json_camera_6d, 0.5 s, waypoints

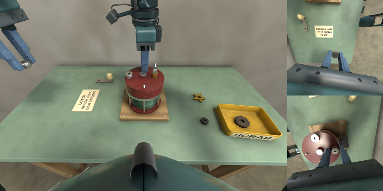R 3 -102 387, 0 70 72, -6 -71 70, 30. L -284 -80 274, 0 70 72, -21 70 -68, 22. Base. Head 0 46. Camera 357, 0 -70 -72
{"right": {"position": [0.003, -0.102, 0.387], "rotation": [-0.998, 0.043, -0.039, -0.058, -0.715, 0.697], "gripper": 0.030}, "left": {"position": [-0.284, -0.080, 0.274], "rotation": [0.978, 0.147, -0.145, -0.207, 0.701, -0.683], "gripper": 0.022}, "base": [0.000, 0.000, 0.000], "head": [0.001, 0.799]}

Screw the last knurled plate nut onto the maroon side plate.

{"right": {"position": [0.003, -0.102, 0.387], "rotation": [-0.364, 0.668, -0.649, -0.931, -0.261, 0.254], "gripper": 0.030}, "left": {"position": [-0.284, -0.080, 0.274], "rotation": [0.978, 0.148, -0.145, -0.207, 0.701, -0.683], "gripper": 0.000}, "base": [0.000, 0.000, 0.000], "head": [0.000, 0.797]}
